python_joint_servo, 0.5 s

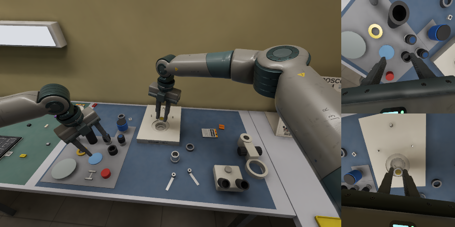R joints 99 2 -108 69 -71 71 -100, 667 98 91, -1 12 -99, -28 -95 -11, 28. L joints 78 70 -81 128 82 -82 112, 493 340 74, 13 -10 -99, 80 -58 17, 74. Torso joints 600. Base. Camera 140 10 579, 75 7 -66, 9 -100 0
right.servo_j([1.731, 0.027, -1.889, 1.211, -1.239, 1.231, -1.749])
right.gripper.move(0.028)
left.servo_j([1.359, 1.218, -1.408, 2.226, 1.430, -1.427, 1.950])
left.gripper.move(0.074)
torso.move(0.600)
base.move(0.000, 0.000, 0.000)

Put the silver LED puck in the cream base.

right.servo_j([1.691, -0.084, -1.937, 1.094, -1.286, 1.291, -1.854])
right.gripper.move(0.000)
left.servo_j([1.320, 1.191, -1.450, 2.170, 1.426, -1.526, 2.022])
